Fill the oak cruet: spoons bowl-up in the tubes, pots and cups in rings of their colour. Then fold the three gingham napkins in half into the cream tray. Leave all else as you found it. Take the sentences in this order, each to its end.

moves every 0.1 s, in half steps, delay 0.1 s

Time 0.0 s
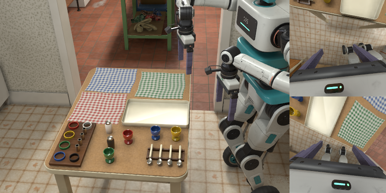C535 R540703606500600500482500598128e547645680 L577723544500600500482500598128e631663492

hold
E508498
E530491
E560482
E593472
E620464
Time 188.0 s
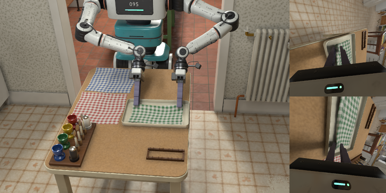C535 R480744587491575434490433426019e416671648 L532744580491574433491433427019e601668657

R501478518 L503480518
R503476520 L503476522e511484511
R503474520 L503472520
R503472520 L503472518
R503470518 L503472518
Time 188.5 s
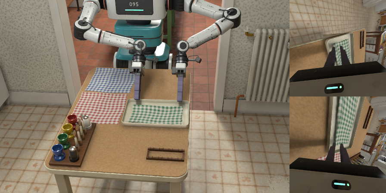C535 R480737593491574434490433426019e414667647 L533737586491574433491433427019e604665660

R503472518 L501470518
R501472514 L501472514
R501476512e500480498 L503476512
R501484510 L501482510
R502488506 L500488506
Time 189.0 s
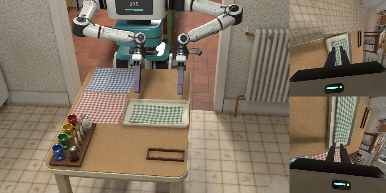C535 R481730597491575434490433426019e413663647 L533730590491574433491433427019e607662663

R502494504 L500494502
hold
hold
hold
R485502515504500500503 L485504515506500498500
R468504532510500499505 L468506534512500499505
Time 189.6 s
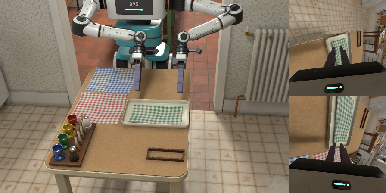C535 R481729598491575434490434426019e412663647 L533730591491574434491433426019e606662662

R449508547516500497500 L451506549516500499500
R440510560518500497509 L440508558520500497508
R438510566520500497500 L438510564522502495500e452498445
R436510566522502497503 L436508566522502495504e444494442
R436508566522502497500 L436508564520500497500e441500446
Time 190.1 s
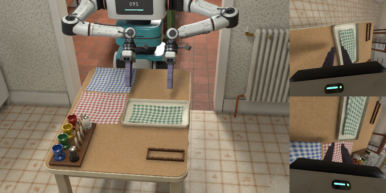C535 R465732613493585447489447416031e394662652 L518732606493585448488447416032e595662649

R436508566522502497503 L436510564520500497503e437500448
R436510566522502497500 L438510564522502497500
R436510564522500497504e435494542 L438508564522502497503
R438508564522500497500e435486546 L436506564522500497500
R436508566522502497503e436494552 L436508566522500497504
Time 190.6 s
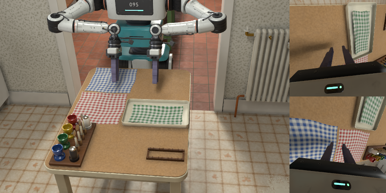C535 R448734632496594466487465407038e374661663 L500734624495594466486466407037e575662636

R436508566522502497500e436496558 L438508566522500497500
R436508566522500497503 L436506564522502497503
R436508566522500499500 L436506564522502497500
R438508566522502499504 L438506566522502497504
R440508564524502498500 L442508562522500497500
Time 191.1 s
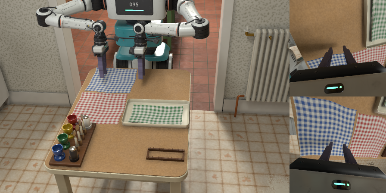C535 R430736650498599486485486402048e358660682 L482736642498599487485487402049e553666630

R446514559524500498500 L446514557522500497500
R459532541516500499500 L459532539514502499500
R474550524 L476548522
R487546511 L489546509
R496534504 L496534504
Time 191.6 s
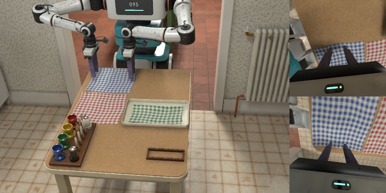C535 R419744662500600500485500401048e352663694 L471744654500600500484500401048e542674630

R500518500 L500518500
hold
hold
hold
R500502500 L500502498
R500504500 L500504500
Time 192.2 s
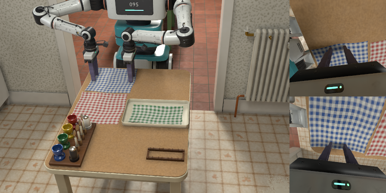C535 R418748662500600500485500401048e352664694 L471747654500600500484500401048e542675630

R500506500 L500506500
R500506498 L500506500
R500506498
R500506500 L500504500
R500508500 L500506500
